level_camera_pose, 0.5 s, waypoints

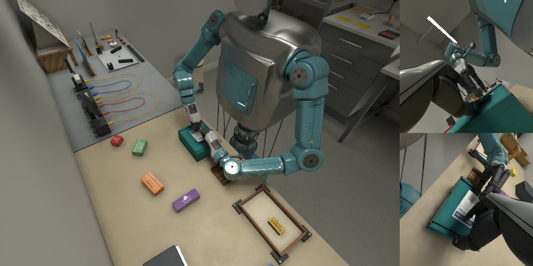R -30 749 724, -11 97 22, 39 25 -89, 28, tips 15 17 124, 15 75 125, 6 44 74. L 16 737 646, -46 53 71, 32 85 -43, 20, tips 15 -20 124, 16 -66 126, 7 -44 71. Base. Camera 835, 0 74 67, 100 0 0
R493687431489597522539525411028t500500500i500500500m500500500 L504684411454553571532585457020t500500500i500500500m500500500 B500500500

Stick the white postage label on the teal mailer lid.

R492688431489597524539526412033t500499500i499512500 L505684409454553571532585457017t501497500m500500503
